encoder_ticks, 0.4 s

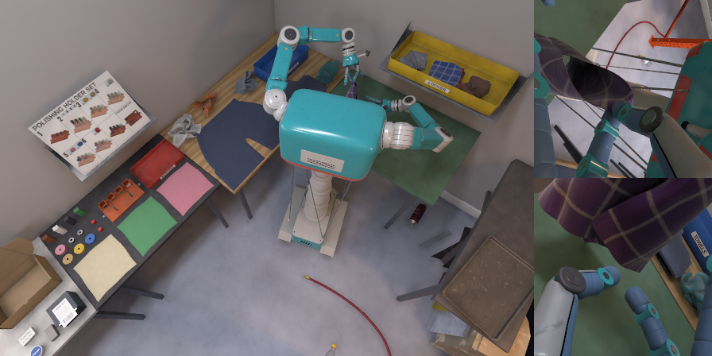R joints 33 48 -47 86 125 -57 3, 428 -145 973, -7 91 -41, 100 7 -1, 10, tips 0 -12 123, 92 0 112, 0 12 123, -93 0 112. L joints 104 33 -92 79 -28 72 -54, 387 -28 1200, -50 -44 -75, -12 -82 56, 0, tips 0 -2 122, 83 0 119, 0 -8 128, -85 0 117. Torso joints 579. Base. Camera -792 -85 2350, 40 22 -89, 35 -93 -8
2420,2593,1508,3028,3476,1394,2085,10,0,-12,123,92,0,112,0,12,123,-93,0,112,3230,2423,1005,2951,1734,2867,1435,0,0,-2,122,83,0,119,0,-8,128,-85,0,117,579,0,0,2048

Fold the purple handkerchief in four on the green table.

2420,2593,1508,3029,3476,1394,2085,10,0,-12,123,95,0,109,0,12,123,-95,0,109,3230,2423,1005,2951,1734,2867,1435,0,0,-15,113,84,0,118,0,21,110,-85,0,118,579,0,0,2048
